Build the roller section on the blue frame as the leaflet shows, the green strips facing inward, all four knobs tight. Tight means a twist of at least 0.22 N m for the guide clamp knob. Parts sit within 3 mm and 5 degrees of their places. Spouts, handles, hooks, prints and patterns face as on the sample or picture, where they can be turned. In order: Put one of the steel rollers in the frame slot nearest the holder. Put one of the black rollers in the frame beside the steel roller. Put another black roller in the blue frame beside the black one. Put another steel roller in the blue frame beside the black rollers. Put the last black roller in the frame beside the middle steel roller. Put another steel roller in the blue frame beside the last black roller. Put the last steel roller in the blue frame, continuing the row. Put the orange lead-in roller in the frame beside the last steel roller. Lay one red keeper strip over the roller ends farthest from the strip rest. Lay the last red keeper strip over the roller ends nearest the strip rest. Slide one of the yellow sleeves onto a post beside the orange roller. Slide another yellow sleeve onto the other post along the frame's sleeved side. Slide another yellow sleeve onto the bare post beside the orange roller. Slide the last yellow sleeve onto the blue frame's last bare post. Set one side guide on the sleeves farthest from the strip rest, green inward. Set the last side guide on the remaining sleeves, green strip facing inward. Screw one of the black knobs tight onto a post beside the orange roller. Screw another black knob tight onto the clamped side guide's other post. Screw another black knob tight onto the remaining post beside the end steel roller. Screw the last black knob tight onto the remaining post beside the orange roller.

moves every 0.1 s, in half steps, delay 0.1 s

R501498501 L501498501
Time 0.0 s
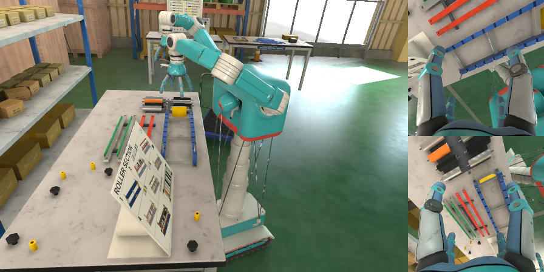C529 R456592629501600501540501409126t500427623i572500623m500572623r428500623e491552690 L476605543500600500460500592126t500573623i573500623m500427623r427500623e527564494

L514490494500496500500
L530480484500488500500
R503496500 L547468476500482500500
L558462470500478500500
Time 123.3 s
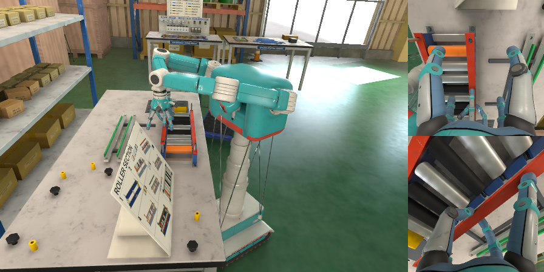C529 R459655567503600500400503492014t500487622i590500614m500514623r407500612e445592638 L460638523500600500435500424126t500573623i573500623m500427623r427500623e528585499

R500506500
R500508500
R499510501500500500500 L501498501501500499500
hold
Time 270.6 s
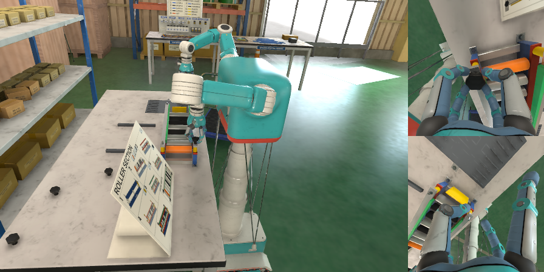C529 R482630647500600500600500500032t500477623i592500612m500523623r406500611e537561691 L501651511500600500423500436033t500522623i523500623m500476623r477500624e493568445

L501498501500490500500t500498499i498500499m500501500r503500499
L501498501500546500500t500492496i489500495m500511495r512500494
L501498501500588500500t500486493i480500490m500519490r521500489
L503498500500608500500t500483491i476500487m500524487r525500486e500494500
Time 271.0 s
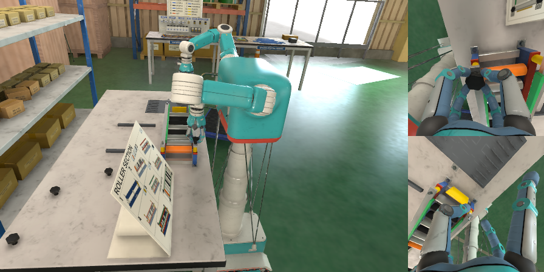C529 R482630647500600500600500500032t500477623i592500612m500523623r406500611e537561691 L501651511500600500419500441029t500520623i521500623m500477623r479500623e493568446

L503496500500610500500m500523488
L503496500500610500500
L501496499500612500500e501496501
L501496499500612500500
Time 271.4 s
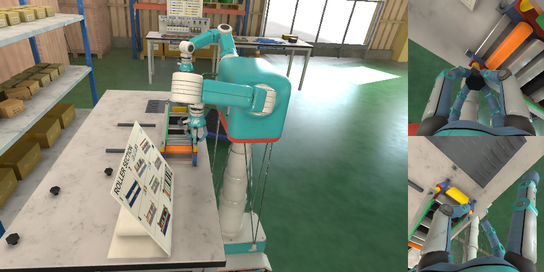C529 R482630647500600500600500500032t500477623i592500612m500523623r406500611e537561691 L501651511501600500402501518028t500520623i520500622m500478622r479500623e493568446

L501496499500610500500
L501496499500610500500e500494500
L501496499501612501500
L501496499501612501500
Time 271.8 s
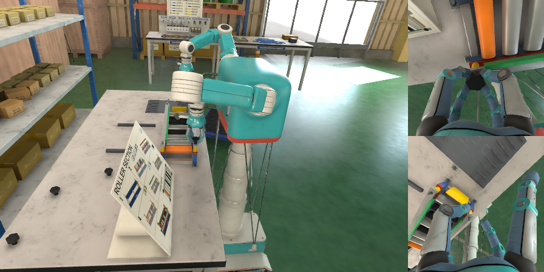C529 R482630647500600500600500500032t500477623i592500612m500523623r406500611e537561691 L501651511501600500445500584028t500520623i520500622m500478622r479500623e493567446

L500494497500610500500e503494500
L500494497499610501500
L500496497499612501500
L500496497500612500500e501494499
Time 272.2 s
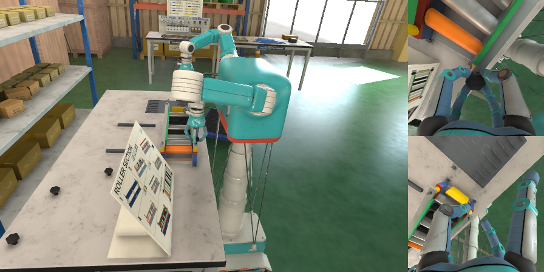C529 R482630647500600500600500500032t500477623i592500612m500523623r406500611e537561691 L502651511501600500524500597028t500520623i520500622m500478622r479500623e493566447

L500494497500610500500
L500494497501610501500
L499494499501612501500e501496499
L499494499500612503500
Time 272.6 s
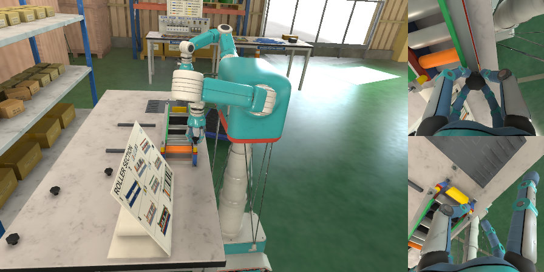C529 R482630647500600500600500500032t500477623i592500612m500523623r406500611e537561691 L502651511501600501587499549028t500520623i521500622m500478622r479500623e493566446

L499494499499610501500
L499494499500610500500e503494500
L499494499500604500500
L499494499501566501500
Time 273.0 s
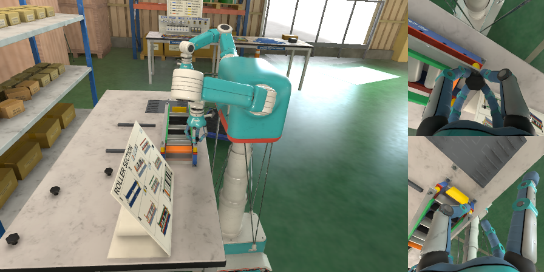C529 R482630647500600500600500500032t500477623i592500612m500523623r406500611e537561691 L502651511501600500596499471028t500520623i521500622m500478622r479500623e493566447

hold
L499494501500504500500
hold
hold
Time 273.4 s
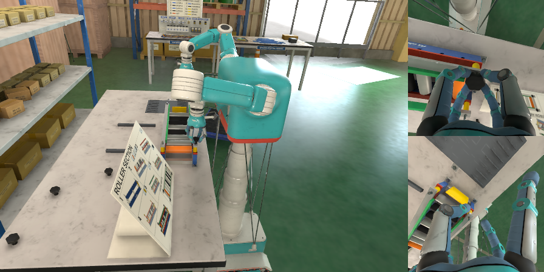C529 R482630647500600500600500500032t500477623i592500612m500523623r406500611e537561691 L502651511501600500588499452028t500520623i521500622m500478622r479500623e493566447

L499494499500498503500t500488494i482500491m500517492r518500491
L497494500500496503500t500496499i494500498m500506498r507500498
L499496501500494500500t500501500i501500500m500499500r499500500
L499496501500486500500t500502500i502500500m500498500r498500500
